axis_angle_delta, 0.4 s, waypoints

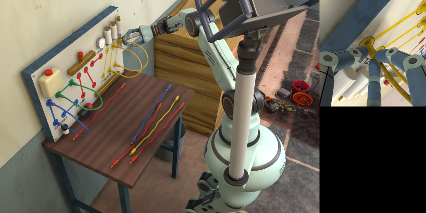R 662 -256 1065, 76 60 -24, -65 72 -25, 10, tips 0 -16 146, 8 8 145, -9 9 145. Base. Camera -132 911 1948, 32 -64 -70, -89 -45 1

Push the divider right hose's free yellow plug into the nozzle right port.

position: 1.2 0.3 -0.3; rotation: -0.15 -0.32 -0.93 0.5; gripper: 0.0; thumb: 0.0 -0.1 0.0; index: -1.3 -0.8 -0.8; middle: 1.3 -1.0 -0.7
base: 0.0 0.0 0.0
